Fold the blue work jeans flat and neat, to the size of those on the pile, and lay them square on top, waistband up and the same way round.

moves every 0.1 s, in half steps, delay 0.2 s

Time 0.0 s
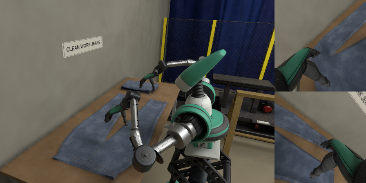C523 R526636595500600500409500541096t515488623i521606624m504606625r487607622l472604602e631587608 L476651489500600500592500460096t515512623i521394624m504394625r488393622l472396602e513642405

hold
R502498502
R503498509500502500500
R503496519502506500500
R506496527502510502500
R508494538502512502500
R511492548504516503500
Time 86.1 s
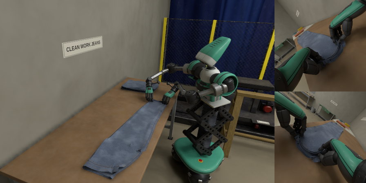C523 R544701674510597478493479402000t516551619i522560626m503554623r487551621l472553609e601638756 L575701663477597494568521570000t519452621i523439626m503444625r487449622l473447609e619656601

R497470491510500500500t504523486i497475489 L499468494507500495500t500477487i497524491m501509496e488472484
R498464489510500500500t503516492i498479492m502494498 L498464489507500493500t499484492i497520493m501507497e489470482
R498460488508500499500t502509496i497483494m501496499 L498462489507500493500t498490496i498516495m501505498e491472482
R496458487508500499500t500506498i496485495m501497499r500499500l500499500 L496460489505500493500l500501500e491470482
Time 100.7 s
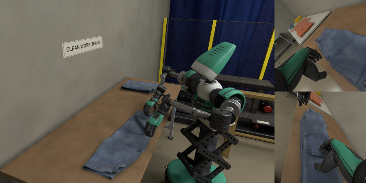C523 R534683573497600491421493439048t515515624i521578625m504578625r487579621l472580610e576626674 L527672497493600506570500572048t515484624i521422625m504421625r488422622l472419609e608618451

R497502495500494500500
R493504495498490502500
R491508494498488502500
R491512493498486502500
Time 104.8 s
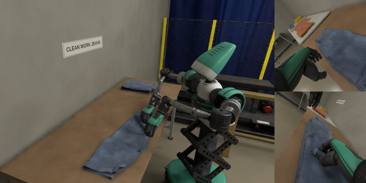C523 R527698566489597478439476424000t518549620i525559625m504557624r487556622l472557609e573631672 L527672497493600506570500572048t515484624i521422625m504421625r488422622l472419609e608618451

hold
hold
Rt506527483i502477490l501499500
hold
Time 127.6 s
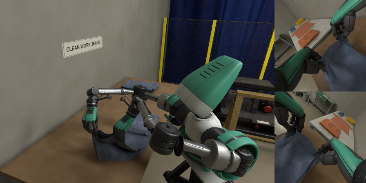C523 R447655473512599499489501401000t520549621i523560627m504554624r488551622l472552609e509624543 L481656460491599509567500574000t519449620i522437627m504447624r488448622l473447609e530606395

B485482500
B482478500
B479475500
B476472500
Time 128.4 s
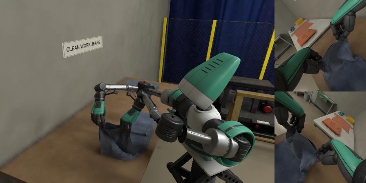C523 R457655497512599499489500401000t520549621i523560627m504554624r488551622l472552609e519624566 L491655484491599509567500574000t519449620i522437627m504447624r488448622l473447609e540606419

B467461500
B466460499
B465458500
B464457500
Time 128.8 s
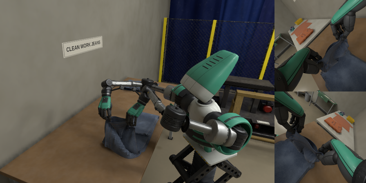C523 R464655514512599499489500401000t520549621i523560627m504554624r488551622l472552609e527624585 L498655501491599508567500574000t519449620i522437627m504447624r488448622l473447609e547606438

B464457500
B464457499
B464458500
B464458500
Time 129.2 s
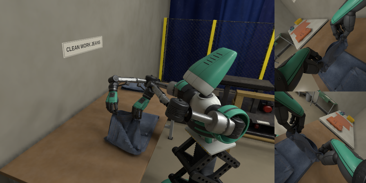C523 R472655535512599499489500401000t519549621i523560627m504554624r488551622l472552609e535624607 L507655522491599508567500574000t519449620i522437627m504447624r488448622l473447609e556606459

B465459500
B467460500
B468462500
B470464500
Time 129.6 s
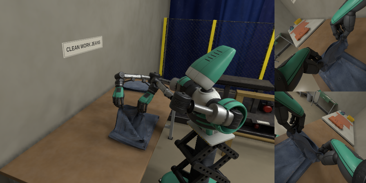C523 R481655556512599499489500401000t520549621i523560627m504554624r488551622l472552609e544624627 L515655543491599508567500574000t519449620i522437627m504447624r488448622l473447609e564606479

B471466500
B474469500
B476471500
B478474500
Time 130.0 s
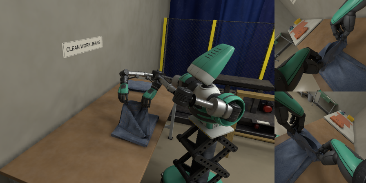C523 R489655575512599499489500401000t519549621i523560627m504554624r488551622l472552609e551624644 L523655562491599508567500574000t519449620i522437627m504447624r488448622l473447609e571606496

B480477500
B484481500
B487484500
B490488500
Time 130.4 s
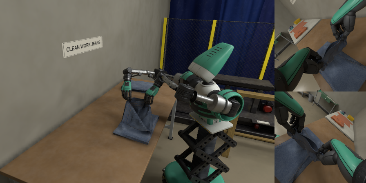C523 R493655586512599499489500401000t519549621i523560627m504554624r488551622l472552609e555624656 L527655573491599508567500574000t519449620i522437627m504447624r488448622l473447609e576606508

B493492500
B496496499
hold
hold
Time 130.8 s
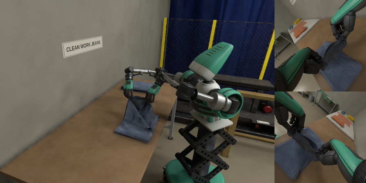C523 R495655592512599499489500401000t519549621i523560627m504554624r488551622l472552609e557624660 L530655579491599508567500574000t519449620i522437627m504447624r488448622l473447609e578606513

hold
hold
hold
hold
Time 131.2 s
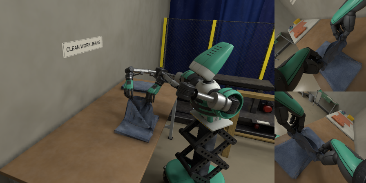C523 R495655591512599499489500401000t520549621i523560627m504554624r488551622l472552609e557624660 L530655579491599509567500574000t519449620i522437627m504447624r488448622l473447609e578606513

hold
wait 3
R500498498 L500498498 B499499500
R499498494 L499498494 B498497500
R499498492 L499498492 B498496500
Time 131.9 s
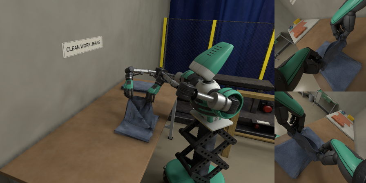C523 R495655591512599499489500401000t520549621i523560627m504554624r488551622l472552609e557624660 L530655579491599508567500574000t519449620i522437627m504447624r488448622l473447609e578606513

R499498492 L499500492 B497495500
R496500487 L496500487 B496494501
R497500483 L497498483 B495493501
R497498483 L497496483 B495492501
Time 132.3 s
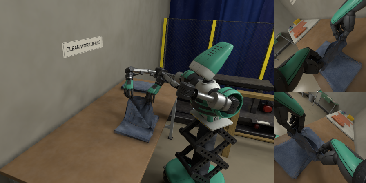C523 R495655592512599499489500401000t520549621i523560627m504554624r488551622l472552609e557624661 L530656579491599509567500574000t519449620i522437627m504447624r488448622l473447609e578606513

R495498483 L495498481 B494491500
R495498479 L493500479 B493490501
R496498477 L494500477 B493489501
R494498475 L494498473 B492488501
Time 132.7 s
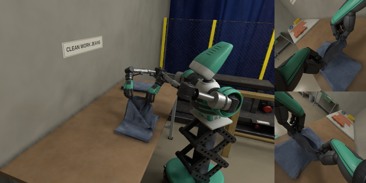C523 R495655591512599499489500401000t520549621i523560627m504554624r488551622l472552609e556624662 L530656579491599509567500574000t519449620i522437627m504447624r488448622l473447609e580606513

R492498474 L494498473 B492488501
R492498472500502500500 L492498472 B491487501
R495498471 L495498471500502500500 B491486501
R493498470 L493498470 B491485501
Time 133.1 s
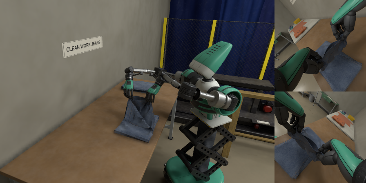C523 R495655591512599499490500401000t520549621i523560627m504554624r488551622l472552609e555624664 L530656578491599508567500574000t519449620i522437627m504447624r488448622l473447609e582606514

R493498470 L493498470 B491486501
R491498468 L491498468 B490485501
R493500468 L491500466 B490485501
R495498469 L493498468e508492475 B490485501
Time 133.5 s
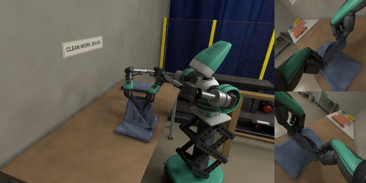C523 R495656591513599499489500401000t520549621i523560627m504554624r488551622l472552609e554624666 L530656579491599509567500574000t519449620i522437627m504447624r488448622l473447609e585607515

R493498470 L493498470 B490485501
R491498466 L493498468 B490485501
R493498468 L493498468 B491485501
R493498470500502502500 L491498468 B491486501
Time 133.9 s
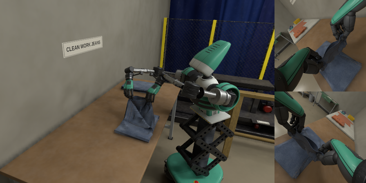C523 R495655592513599499489501401000t520549621i523561627m504554624r488551622l472552609e553624667 L530655579491599508567500574000t519449620i522437627m504447624r488448622l473447609e588606517

R493498470 L491498470500502500500 B491486502
R492498472e492490476 L492498472 B491487501
R494498473 L496498473 B491487501
R494498477 L494498475 B492488501
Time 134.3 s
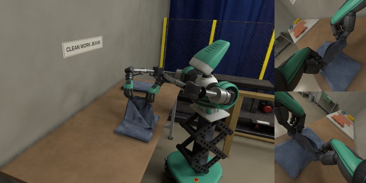C523 R495655591512599499489500401000t520549621i523561627m504554624r488551622l472552609e552623668 L530655579491599508567500574000t519449620i522437627m504447624r488448622l473447609e592606518

R494498477 L494498477 B493489501
R493498479 L493500479 B494490501
R495500479 L495500479 B494491501
R497498481 L497498481 B494492501
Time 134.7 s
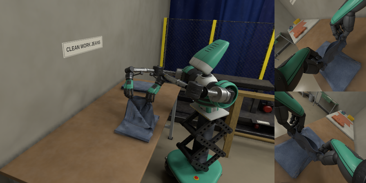C523 R495655592512599499489500401000t520549621i523561627m504554624r488551622l472552609e552622668 L530655579491599508567500574000t519449620i522437627m504447624r488448622l473447609e594607520

R498498486 L498498486 B495493500
R498498488 L498498488 B496493500
R498498489 L498498489 B497495500
R497500493 L497500491 B497496501
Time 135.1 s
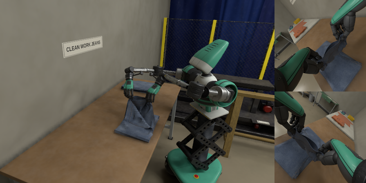C523 R496655592512599499489500401000t519549621i523560627m504554624r488551622l472552609e553622668 L530655579491599508567500574000t519449620i522437627m504447624r488448622l473447609e596607521

R499498494
L501498496 B499499500
hold
hold
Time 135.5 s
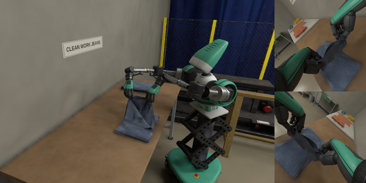C523 R495655592512599499490500401000t519549621i523560627m504554624r488551622l472552609e553622668 L530656579491599508567500574000t519449620i522437627m504447624r488448622l473447609e597607521

hold
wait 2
R503506507498500500500 L503506507
R506512513 L506514513498500502500
R507518519496500501500 L507520519495500503500
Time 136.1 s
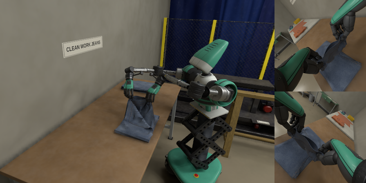C523 R495655592512599499490500401000t519549621i523561627m504554624r488551622l472552609e553623669 L530656579491599508567500574000t519449620i522437627m504447624r488448622l473447609e597608522

R509520522494500501500 L509520520495500503500
R508526524494500499500 L509524522497500504500
R508528524494500499500 L509528522497500506500
R510530524494500501500 L508532524495500505500
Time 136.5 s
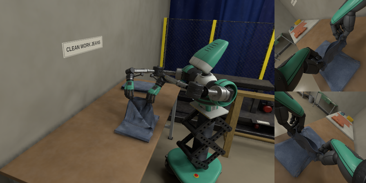C523 R497660596511599495490496401000t519549621i523560627m504554624r488551622l472552609e554626675 L531660583489599506567504574000t519449620i522437627m504447624r488448622l473447609e595609524

R510532524494500501500 L510532524493500505500
R510534524494500499500 L511534522
R508536524492500499500 L509536520495500505500
R509538522492500501500 L508538515493500505500e490510523
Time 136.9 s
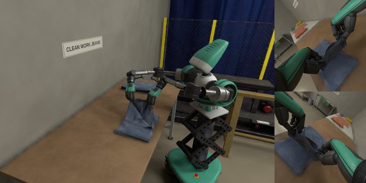C523 R498666600511599492490493401000t519549621i523560627m504554624r488551622l472552609e556630682 L533666587486599502567508574000t519449620i522437627m504447624r488448622l473447609e593612528

R507540519490500500500 L507538517493500507500e490510527
R509540518490500500500 L508538515493500507500e490514525
R507540517490500500500 L508540515493500507500e493512521
R508540515490500500500 L508540513493500507500
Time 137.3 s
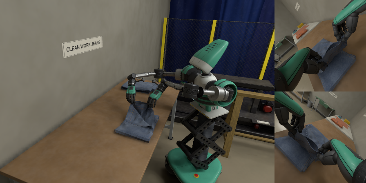C523 R500674604511598485490486401000t519549621i523560627m504554624r488551622l472552609e559635688 L534674590482598498566514574000t519449620i522437627m504447624r488448622l473447609e591615533

R506538513490500500500 L506540511493500507500
R506540513492500501500 L506540511493500507500e494532515
R506538511492500501500 L504536511495500505500e494544513
R505536509492500501500 L505534509495500505500e494550509
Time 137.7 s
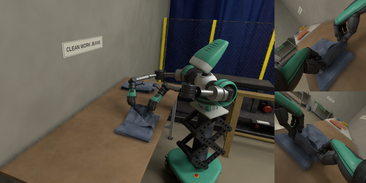C523 R501683607510597479490480403000t519549621i523560627m504553624r488551622l472552609e562640692 L535683593477597493565521573000t519449620i522437627m504447624r488448622l473447609e589619538

R505532509492500501500e508512511 L505530507495500505500e497550508
R503528507494500501500 L503528505495500505500e499542506
R501520504494502501500 L501522504495500505500e501530506
R502516502 L502514502e499518506
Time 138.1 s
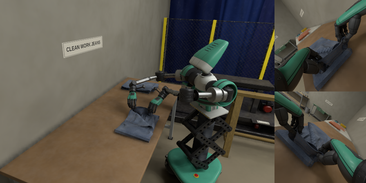C523 R502690609509596473490474404000t519549621i523560627m504553624r488551622l472552609e564642694 L536690594474596489564526572000t519449620i522437627m504447624r488448622l473447609e589628539

hold
hold
hold
hold
